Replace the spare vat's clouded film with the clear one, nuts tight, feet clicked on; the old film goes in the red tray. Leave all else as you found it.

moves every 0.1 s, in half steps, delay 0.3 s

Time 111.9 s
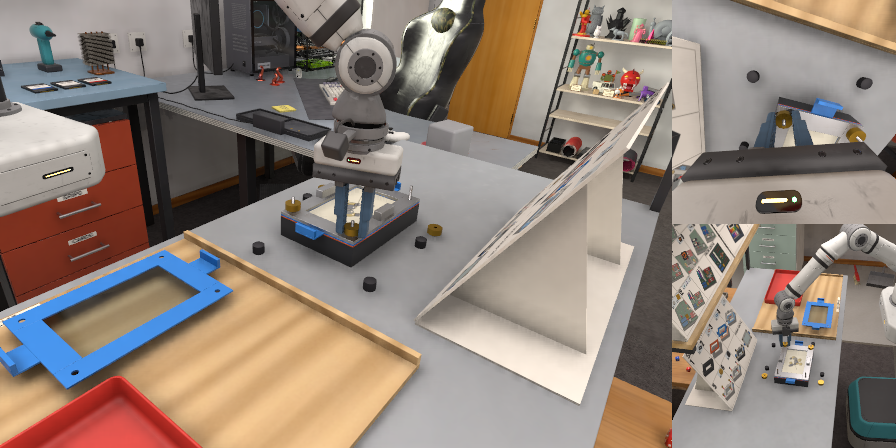C528 R509580392500600500405500530022e436464399

R500500500500388500500
R500500500500384500500
R500500500500382500500
R498500501500382500500
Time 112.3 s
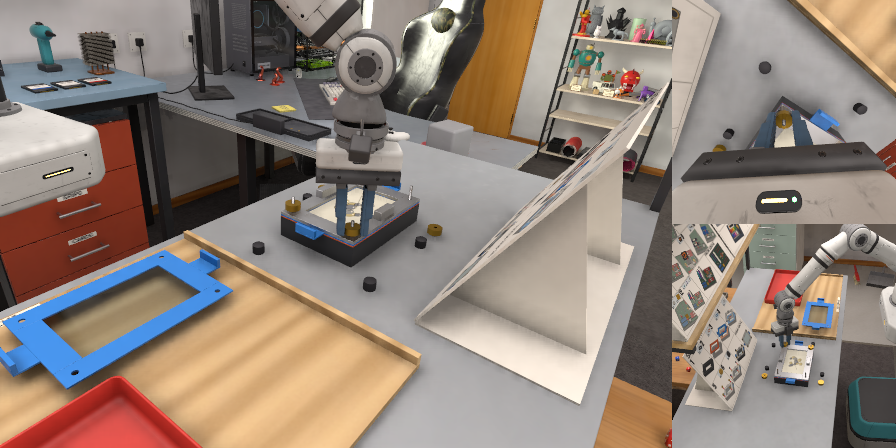C528 R509580392500600500403500476022e436464399

R498500501500382500500
R498500501500384500500
R498500501500384500500
R497500499500384500500
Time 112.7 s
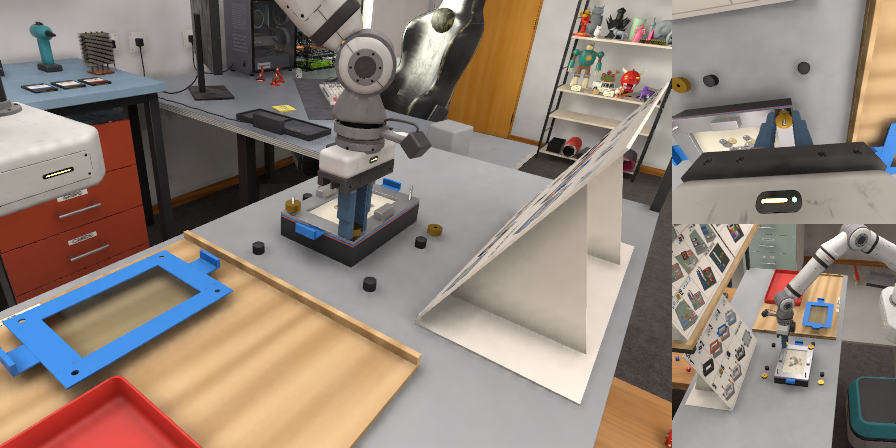C528 R509580392500600500465500406022e436464399

R497500499500382500500
R497500499500382500500
R497500499500384500500
R497500499500384500500
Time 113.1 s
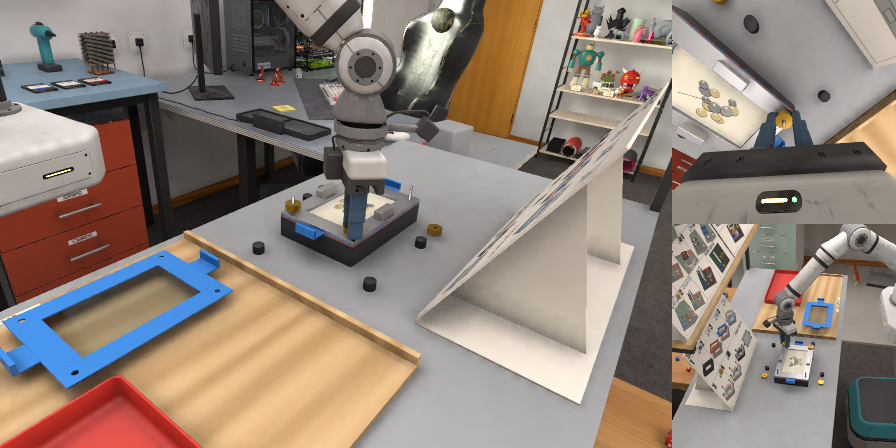C528 R509580392500600500538500407022e436464399

R499500498500382500500
R499500498500382500500
R499500498500384500500
R499500498500384500500
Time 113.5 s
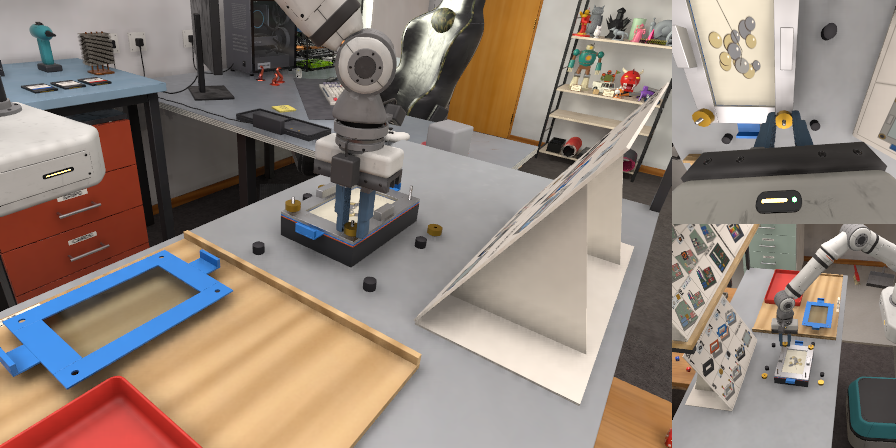C528 R509580392500600500595500468022e436464399

R499500498500382500500
R499500498500382500500
R499500498500384500500
R499500498500392500500
